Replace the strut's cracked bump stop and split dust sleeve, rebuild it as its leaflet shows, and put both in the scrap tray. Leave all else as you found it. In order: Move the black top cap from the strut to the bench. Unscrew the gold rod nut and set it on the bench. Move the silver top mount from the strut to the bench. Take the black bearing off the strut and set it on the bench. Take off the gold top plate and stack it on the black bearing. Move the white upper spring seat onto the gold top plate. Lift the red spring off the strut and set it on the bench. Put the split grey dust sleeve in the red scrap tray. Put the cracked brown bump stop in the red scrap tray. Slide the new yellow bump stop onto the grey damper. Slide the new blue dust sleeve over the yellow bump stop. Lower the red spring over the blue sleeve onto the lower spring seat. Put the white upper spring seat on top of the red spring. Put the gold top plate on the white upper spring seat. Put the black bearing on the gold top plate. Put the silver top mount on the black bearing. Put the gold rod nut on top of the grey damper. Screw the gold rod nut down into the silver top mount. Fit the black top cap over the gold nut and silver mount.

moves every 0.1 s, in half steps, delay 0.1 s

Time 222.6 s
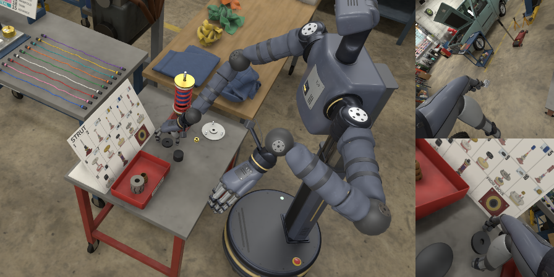C549 R497871559500600500402500521071t515503624i524588626m506591625r490540566l479539560e568771594 L544737403500600500587500550096t515512623i521394624m504394625r487393622l472396602e633718380

Rt500507500i500498500m500497500r500501499l500500499
Ri500495500m500493500r500501500l500501500
Rt500512500i500489500m500488500
Rt500511500i500489500m500488500r500500501l500500501
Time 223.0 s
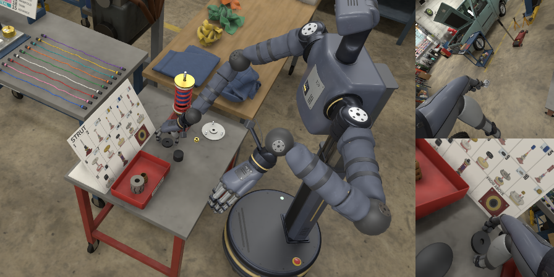C549 R497871559500600500402500521060t515510624i524585626m506586626r490541566l479539559e568771594 L544737403500600500587500550096t515512623i521394624m504394625r487393622l472396602e633718380

Rt500510500i500489500m500488500
Rt500501500i500499500m500499500
Rt501508499i499498499m500499499r500500497l501500497
Rt501514498i499496499m500497498
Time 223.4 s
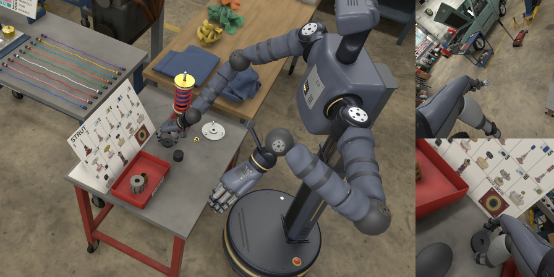C549 R497871559500600500402500521049t515514625i524578626m506577626r490540566l478539560e568771594 L544737403500600500587500550096t515512623i521394624m504394625r487393622l472396602e633718380

Rr500500497
Rt501515498i500490499m500492498r500500497l501500497
Rr500500497
hold
Ri499491499r500500497l500500498
